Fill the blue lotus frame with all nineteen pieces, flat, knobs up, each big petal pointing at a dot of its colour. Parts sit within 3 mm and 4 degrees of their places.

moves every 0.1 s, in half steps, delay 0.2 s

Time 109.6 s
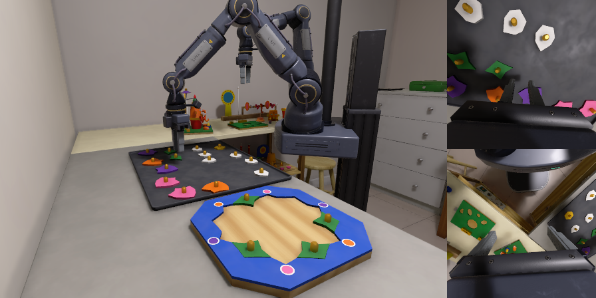C516 R527509574500600500470500404110e596430604 L458563470500600499556499417028e515450472

L484516541501508502500
L491518524501506502500
L496516514
L498510507
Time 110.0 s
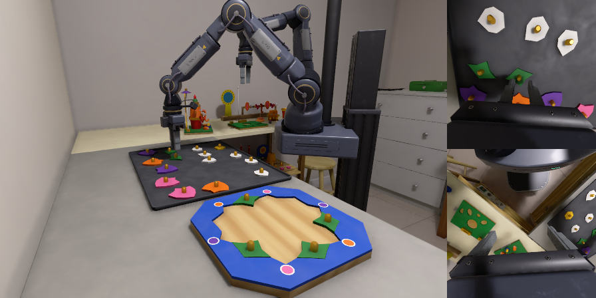C516 R527509574500600500470500404110e596430604 L453566481500600500551500414028e511453478

hold
hold
hold
hold
hold
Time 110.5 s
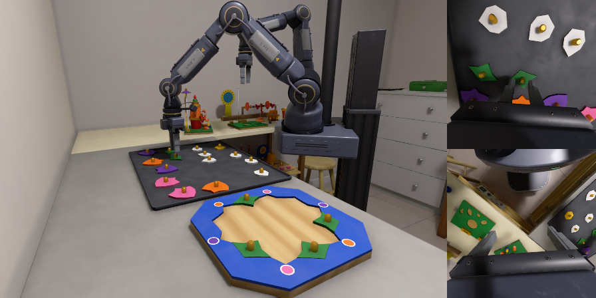C516 R527509574500600500470500404110e596430604 L453568482500600500550500414028e509455480

L504500499
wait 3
L502512499
L502524499
L504524499
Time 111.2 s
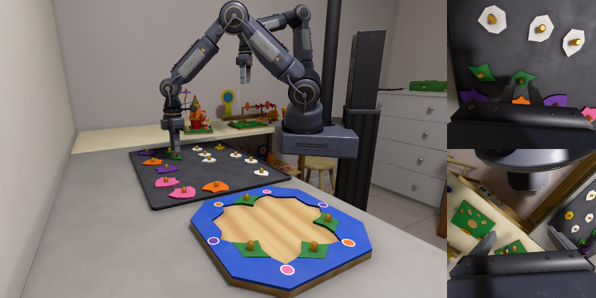C516 R527509574500600500470500404110e596430604 L453568482500600500550500414028e509455479

L502516499
hold
L503502501
hold
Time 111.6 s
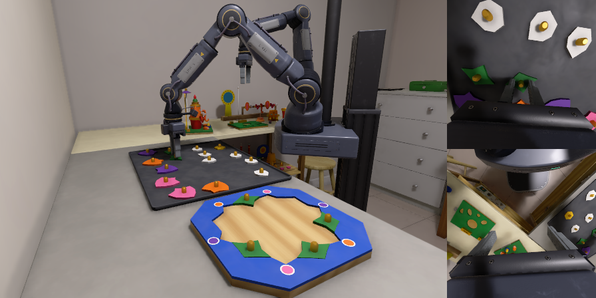C516 R527509574500600500470500404110e596430604 L453573482500600500550500414028e507457480

L502498499500500500472
hold
hold
hold
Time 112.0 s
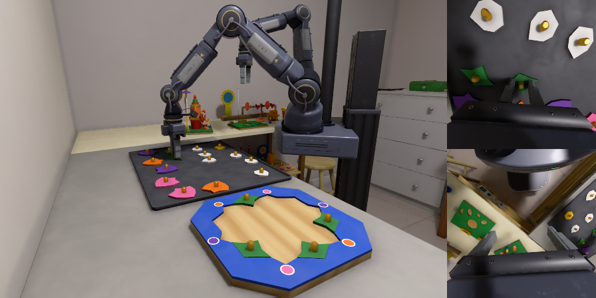C516 R527509574500600500470500404110e596430604 L453573482500600500550500414028e507457480

hold
hold
hold
hold
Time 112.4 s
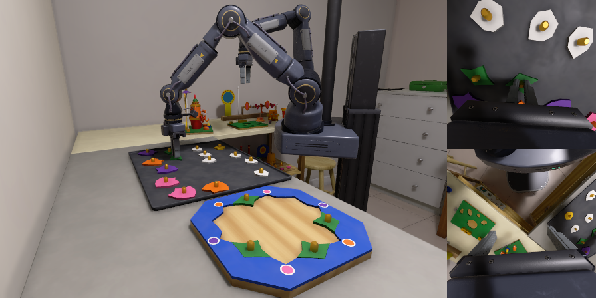C516 R527509574500600500470500404110e596430604 L453573482500600500550500414011e507457480

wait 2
L503480501
L504462499
L511454490500498500500
L521456480
L534466463500496500500
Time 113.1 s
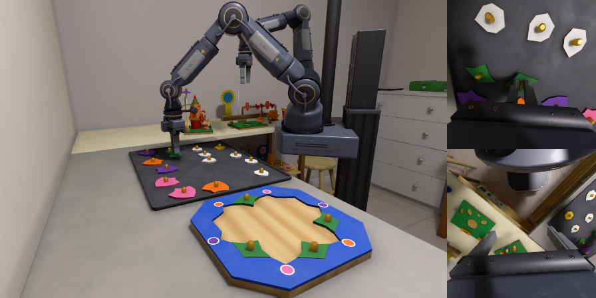C516 R527509574500600500470500404110e596430604 L454567481500600500551500414011e510454479

L548478448500496500500
L562488433500496500500
L570494426500496500500
L573498421500496500500
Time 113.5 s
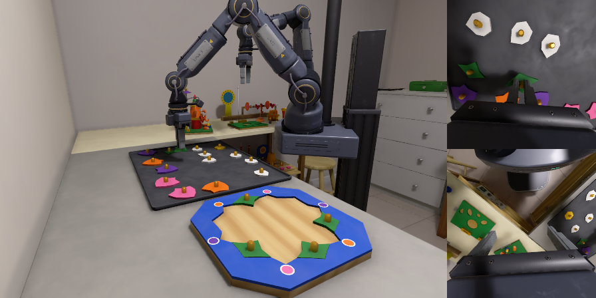C516 R527509574500600500470500404110e596430604 L463562471500600500553500415011e518447472

L574498420499496498500
L574498420499494498500
L573498423
L574498420500496500500
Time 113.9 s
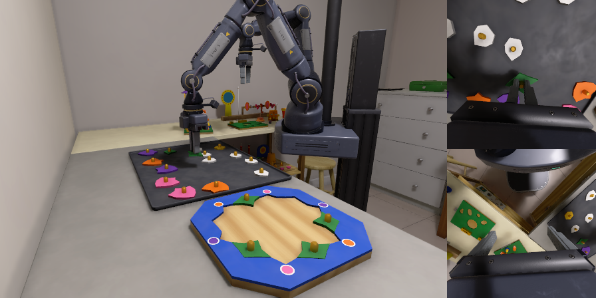C516 R527509574500600500470500404110e596430604 L478562454500600500556500417011e527442463

L574498420500496500500
L573498423500494500500
L574500420
L574500420498496501500
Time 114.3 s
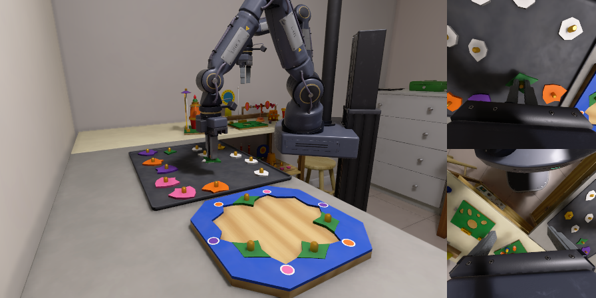C516 R527509574500600500470500404110e596430604 L492562439500600501558500418011e534440457

L574498420497496499500
L574498420499496498500
L574498420500496500500
L573498421500494500500
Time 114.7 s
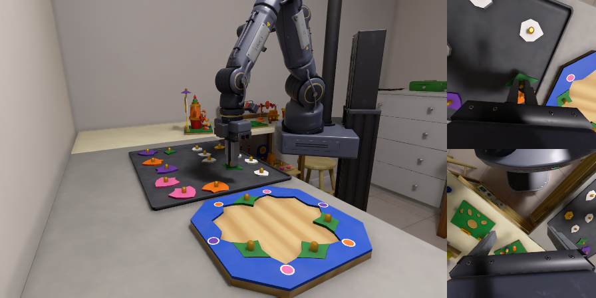C516 R527509574500600500470500404110e596430604 L509562419500600500561500421011e542439450

L574498420
L576500420500496500500
L573500423498496501500
L566500432498496501500
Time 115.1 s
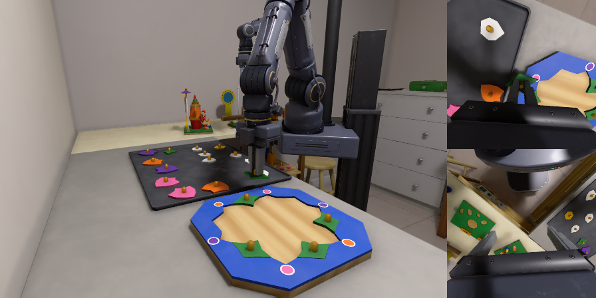C516 R527509574500600500470500404110e596430604 L525562402500600501563500423011e545441444

L556502441499496498500
L542510456499496498500
L530518469500496500500
L521522480
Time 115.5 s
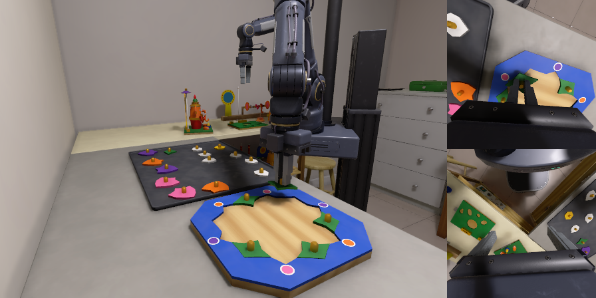C516 R527509574500600500470500404110e596430604 L536563389500600500566500425011e545445438

L513518489498498501500
L507510496
L503502501
hold
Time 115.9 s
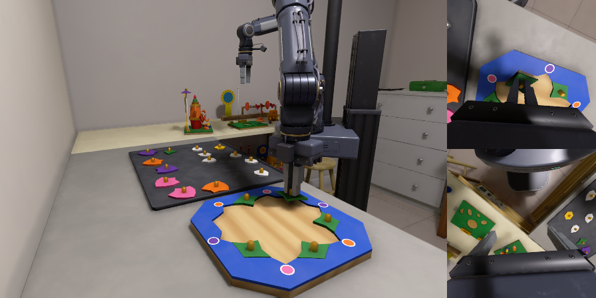C516 R527509574500600500470500404110e596430604 L539567386500600500567500426011e544448435

hold
hold
hold
L501498502
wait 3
L501500502
L501504502
L501508502
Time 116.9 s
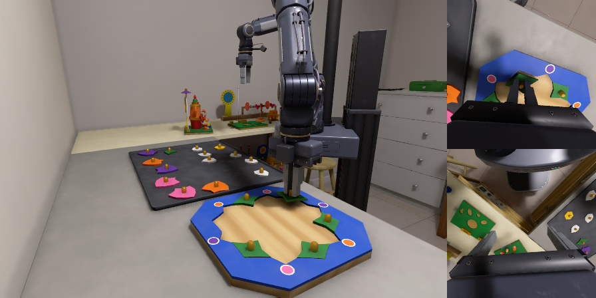C516 R527509574500600500470500404110e596430604 L539567386500600500567500426011e544448435

L503510503
L503510503
L501508502
L501504502
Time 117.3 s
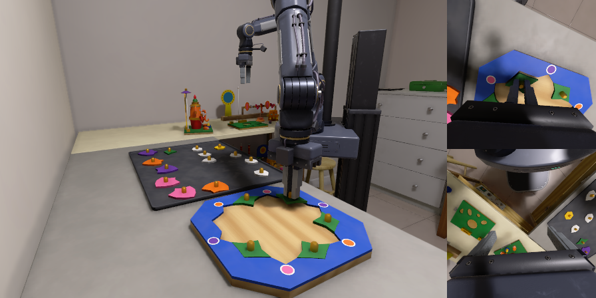C516 R527509574500600500470500404110e596430604 L539569386500600500567500426011e544449434

L503500503
L504500505
hold
hold
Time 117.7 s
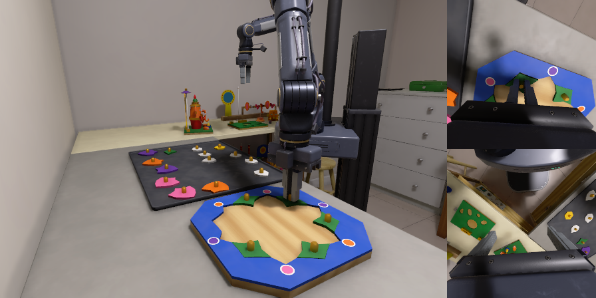C516 R527509574500600500470500404110e596430604 L539571387500600500567500426011e543449433

L503498501500500500517
hold
hold
hold
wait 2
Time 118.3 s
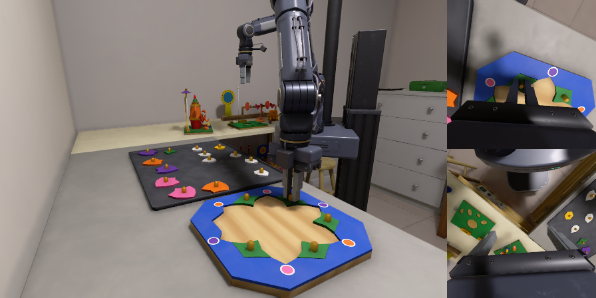C516 R527509574500600500470500404110e596430604 L539571387500600500567500426027e543449433

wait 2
L503486501
L501474504
L494468513500502500500
L483470525
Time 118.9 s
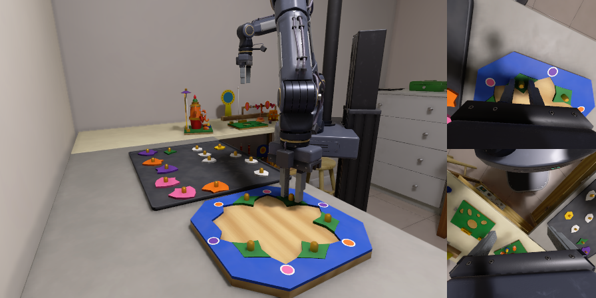C516 R527509574500600500470500404110e596430604 L539569387500600500567500426028e544448435

L471476539500504500500
L456484553500504500500
L443490570500504500500
L436494579500504500500
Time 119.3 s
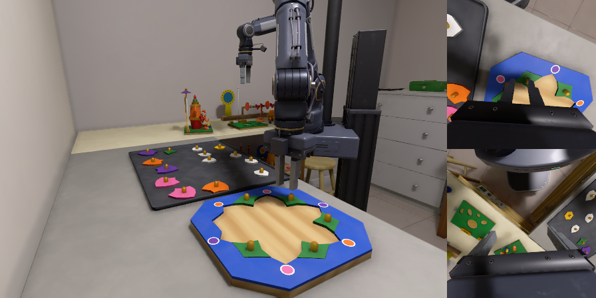C516 R527509574500600500470500404110e596430604 L534564393500600500565500424028e545443441

L433498584500504500500
L431498584501504502500
L431498584501504502500
L433498584502504499500
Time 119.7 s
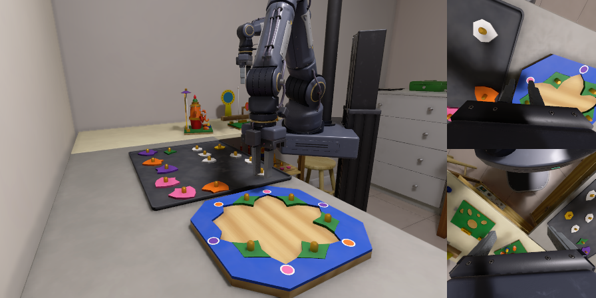C516 R527509574500600500470500404110e596430604 L522563407501600499563499423028e545440446

L433498584502504499500
L431498584500504500500
L433498584501504502500
L433498584501504502500
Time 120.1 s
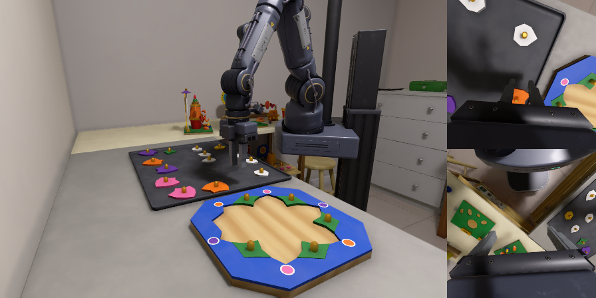C516 R527509574500600500470500404110e596430604 L508563425501600500561500421028e541439452

L433498584501506502500
L431498584
L433498584500504500500
L434498581500504500500
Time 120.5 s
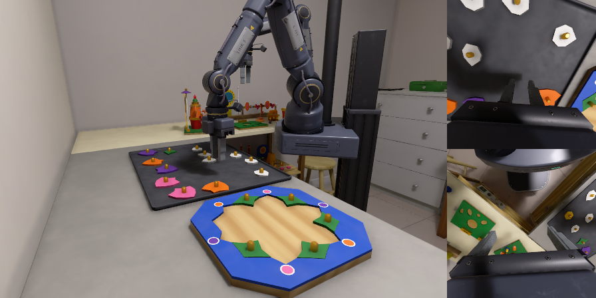C516 R526509574500600500470500404110e596430604 L493563442500600500558500419028e535440458

L431498584500504500500
L431498584501504502500
L433498584501506502500
L433498584
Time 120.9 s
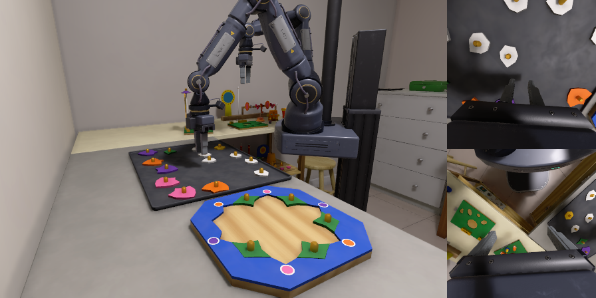C516 R527509574500600500470500404110e596430604 L478563460501600500556499417028e526442467

L432498582500504500500
L432500582502504499500
L431500584501504502500
L434498581501504502500
